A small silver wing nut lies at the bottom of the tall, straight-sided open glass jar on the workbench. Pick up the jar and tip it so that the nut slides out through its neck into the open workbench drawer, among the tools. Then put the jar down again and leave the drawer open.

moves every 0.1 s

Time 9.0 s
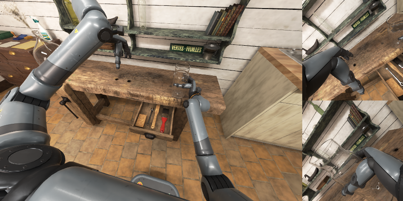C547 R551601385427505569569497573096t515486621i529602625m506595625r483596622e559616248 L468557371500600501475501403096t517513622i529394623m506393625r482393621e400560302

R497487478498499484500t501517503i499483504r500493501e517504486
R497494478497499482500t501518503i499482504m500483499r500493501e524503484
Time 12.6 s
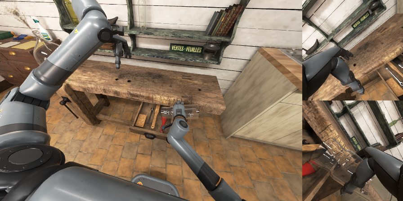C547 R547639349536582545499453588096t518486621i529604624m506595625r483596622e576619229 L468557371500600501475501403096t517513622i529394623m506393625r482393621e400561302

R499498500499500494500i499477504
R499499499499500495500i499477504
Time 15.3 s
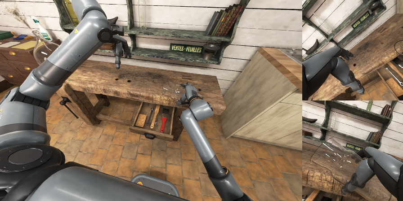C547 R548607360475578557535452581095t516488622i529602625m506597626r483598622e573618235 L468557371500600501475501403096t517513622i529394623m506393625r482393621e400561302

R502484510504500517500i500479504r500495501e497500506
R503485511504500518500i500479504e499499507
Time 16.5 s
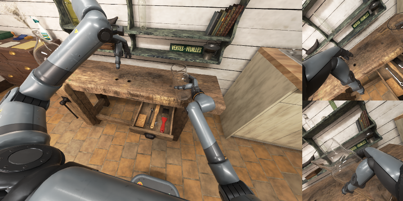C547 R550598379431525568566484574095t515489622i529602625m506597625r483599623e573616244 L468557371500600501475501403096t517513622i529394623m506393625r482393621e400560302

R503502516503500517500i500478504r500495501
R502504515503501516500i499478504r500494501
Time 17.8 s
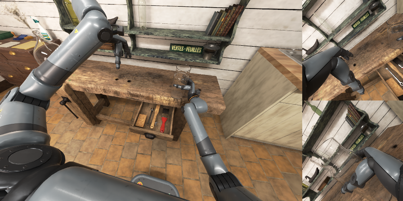C547 R551606388427500569569500573095t517489622i529603624m506598625r483599622e566615249 L468557371500600501475501403096t517513622i529394623m506393625r482393621e400561303

R501501499t499500500i500500501m500500501r500500501
R502501499t500499500i500499500m500501500r500501501
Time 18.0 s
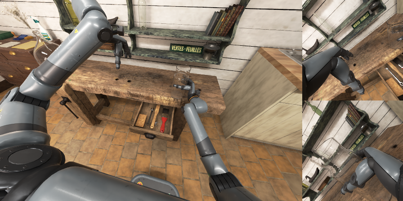C547 R551606388427500569569500573096t518487622i529607623m506599626r483599623e566615249 L468556371500600501475501403096t517513622i529394623m506393625r482393621e400561303

Rt499500500i500498501m500501500r500502500
Rt500500501i500499501m500502500r500503500
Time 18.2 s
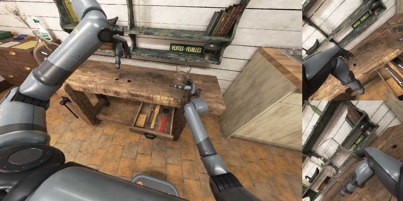C547 R552606387427500569569500573096t518484621i529607623m506600626r483601623e567615249 L468557371500600501475501403096t517513622i529394623m506393625r482393621e400561303

R501501499t499500500i500501500m500503500r500504499
R502500498t500497498i501506496m500509498r499509496
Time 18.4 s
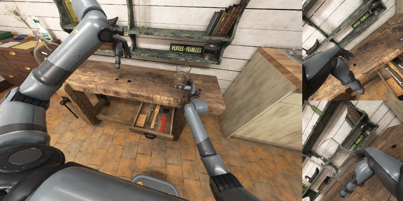C547 R552606387428500569569500572096t518482620i529609622m506602626r482604622e567615249 L468556371500600501475501403096t517513622i529394623m506393625r482393621e400561303

R504499497t499493495i501512492m500514494r498515492 L500500500
R509498493t499487492i502516487m500516491r498520487
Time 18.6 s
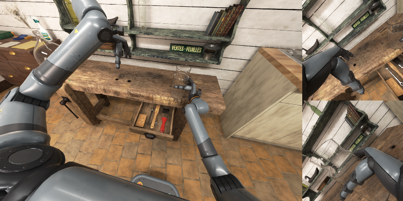C547 R553606386428500569569500572096t517479618i530613621m506609623r482611619e567616248 L468557371500600501475501403096t517513622i529394623m506393625r482393621e400561302

R514497488t500485490i502517486m500518488r498518487
R521496480t500487490i501512490m500516488
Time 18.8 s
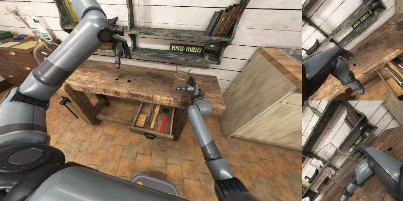C547 R557605383428500569569500572096t517467610i531627609m506623614r480626608e570616245 L468557370500600501475501403096t517513622i529394623m506393625r482393621e400561302

R528495473t500493494r499507494
R531495471m500506495
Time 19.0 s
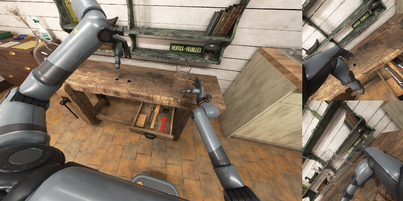C547 R562604378428501569569500572096t517463607i532630607m506629609r480629606e576616240 L467557370500600501475501403096t517513622i529394623m506393625r482393621e400561302

R529494473m500502498
R524495478
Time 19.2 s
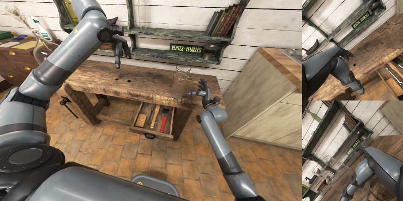C547 R569603371428501569569500572096t517464607i532630606m506631607r480631604e582616234 L467556371500600501475501403096t517513622i529394623m506393625r482393621e400561303

R517497484 L500500500
R511498490
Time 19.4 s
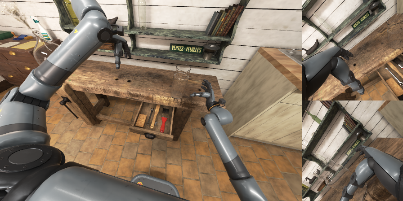C547 R573603367428501569569500572096t517464607i532630606m506631607r480631604e586615230 L467556371500600501475501403096t517513622i529394623m506393625r482393621e400561303

hold
Rt500499499
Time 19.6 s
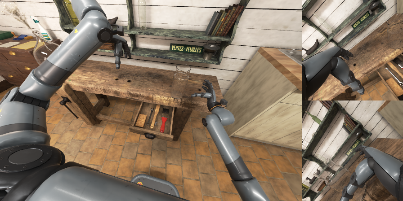C547 R573602367427500569569500573096t517464607i532630606m506631607r480631604e588614229 L467556371500600501475501403096t517513622i529394623m506393625r482393621e400561303

hold
hold
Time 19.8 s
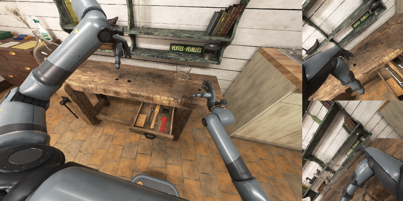C547 R573602367427500569569500573096t517463606i532630606m506631607r480631604e588614229 L468557370500600501475501403096t517513622i529394623m506393625r482393621e400561302

R500500500
hold
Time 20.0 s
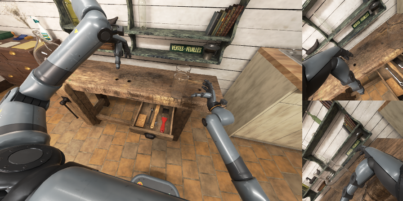C547 R573602367427500569569500573096t517463606i532630606m506631607r480631604e588614229 L468556370500600501475501403096t517513622i529394623m506393625r482393621e400561303

hold
hold
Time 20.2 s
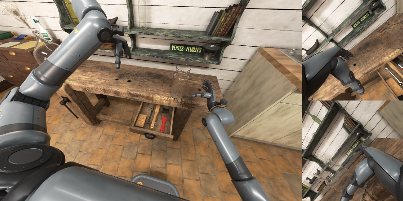C547 R573602367427500569569500573096t517463606i532630606m506631607r480631604e588614229 L468556371500600501475501403096t517513622i529394623m506393625r482393621e400561303

done
